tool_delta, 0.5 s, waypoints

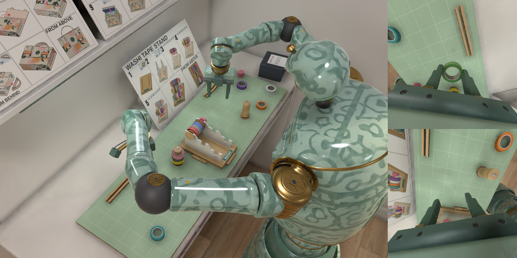R 101 906 1037, 1 100 0, 99 -1 -15, 60. L -164 935 703, 0 100 -1, -42 1 91, 44. Base. Camera 1048, 0 73 68, 100 0 0

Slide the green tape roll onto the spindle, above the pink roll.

R500500500500500500500 L378546479500500543490 B500500500
